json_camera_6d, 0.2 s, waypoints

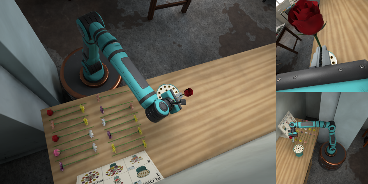R 225 20 951, 63 -29 72, 47 88 -5, 4. Base. Camera 1968, 11 -37 -92
{"arm": {"position": [0.225, 0.020, 0.951], "rotation": [0.625, -0.371, -0.687, 0.467, 0.883, -0.051], "gripper": 0.004}, "base": [0.000, 0.000, 0.000]}

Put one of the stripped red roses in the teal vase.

{"arm": {"position": [0.224, 0.022, 0.957], "rotation": [0.621, -0.376, -0.687, 0.469, 0.881, -0.059], "gripper": 0.006}, "base": [0.000, 0.000, 0.000]}
